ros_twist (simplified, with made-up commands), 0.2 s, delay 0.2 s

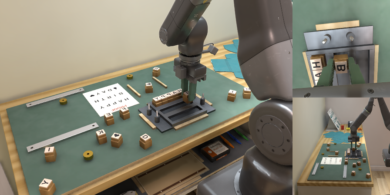R 458 -75 60, 0 0 -100, -100 0 0, 26. Base. Camera -143 423 528, 74 -42 -52, -51 -86 -3

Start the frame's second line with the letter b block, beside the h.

twist: {linear: {x: -0.002, y: -0.012, z: -0.024}, angular: {x: 0.00, y: 0.00, z: 0.00}}
gripper: {position: 0.000}
cmd_vel: {linear: {x: 0.000, y: 0.000}, angular: {z: 0.00}}
